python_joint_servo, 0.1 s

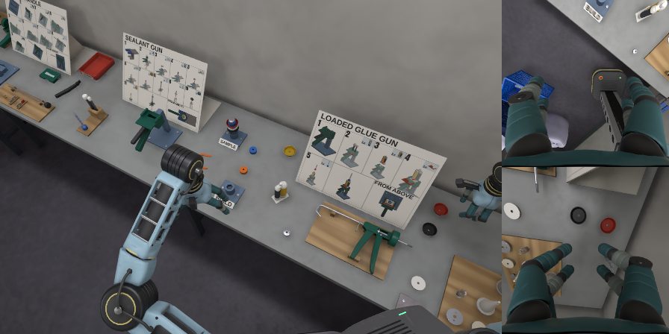R joints 92 79 -89 88 91 -93 34, 456 -480 179, -1 1 -100, 90 -43 -1, 36, tips 19 -26 131, 19 26 131, -19 26 131, -19 -26 131. L joints 107 58 -79 90 -80 115 -55, 472 318 352, 0 0 -100, 0 -100 0, 112, tips 19 66 131, 19 -66 131, -19 -66 131, -19 66 131. Torso joints 655. Base. Camera 82 182 1180, 51 -1 -86, -9 -99 -5
right.servo_j([1.602, 1.377, -1.553, 1.529, 1.585, -1.625, 0.600])
right.gripper.move(0.036)
right.move_thumb(0.019, -0.026, 0.131)
right.move_index(0.019, 0.026, 0.131)
right.move_middle(-0.019, 0.026, 0.131)
right.move_ring(-0.019, -0.026, 0.131)
left.servo_j([1.873, 1.009, -1.382, 1.570, -1.395, 2.011, -0.955])
left.gripper.move(0.112)
left.move_thumb(0.019, 0.066, 0.131)
left.move_index(0.019, -0.066, 0.131)
left.move_middle(-0.019, -0.066, 0.131)
left.move_ring(-0.019, 0.066, 0.131)
torso.move(0.655)
base.move(0.000, 0.000, 0.000)

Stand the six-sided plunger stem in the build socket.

right.servo_j([1.539, 1.355, -1.565, 1.305, 1.573, -1.544, 0.720])
left.servo_j([1.873, 1.008, -1.382, 1.569, -1.395, 2.011, -0.955])
